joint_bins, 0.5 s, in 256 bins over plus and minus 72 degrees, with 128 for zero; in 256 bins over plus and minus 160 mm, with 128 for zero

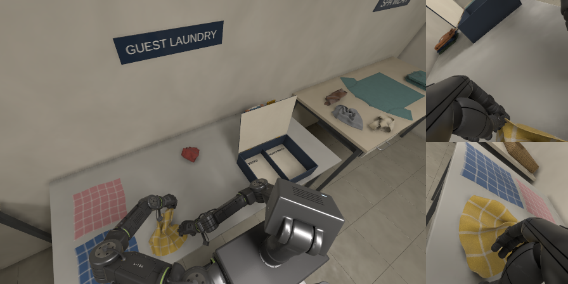R joints 46 9 -94 104 19 -59 43, 321 159 53, 2 4 -100, 50 87 5, 41, tips 12 12 105, 18 66 105, 3 66 106, -11 66 103, -23 68 92. L joints 74 50 -108 89 119 -34 -62, 482 173 62, -3 -3 -100, -22 98 -2, 0, tips 12 -44 102, 19 -44 106, 3 -41 105, -11 -38 102, -23 -40 92. Torso joints 800. Base. Camera 51 213 1116, 54 -33 -77, -47 -88 5

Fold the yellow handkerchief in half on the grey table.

125 127 127 121 125 134 127 131 128 128 128 128 128 128 128 128 128 128 128 128 128 128 128 128 128 128 128 128 128 128 1 128 128 128 128 128 128 128 128 128 128 128 128 128 128 128 128 128 128 128
